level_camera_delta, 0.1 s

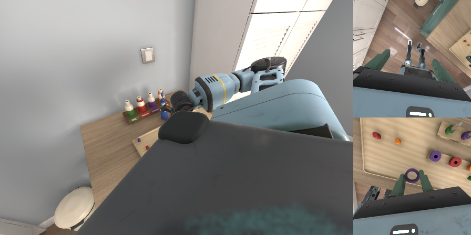R -7 464 372, -12 99 6, 44 0 90, 36. L -319 147 -52, 0 100 0, 50 0 87, 110. Base. Head -60 42. Camera 1421, 0 67 74, 100 0 0

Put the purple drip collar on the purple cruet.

R489453522500508500490 L500500500 B500500500
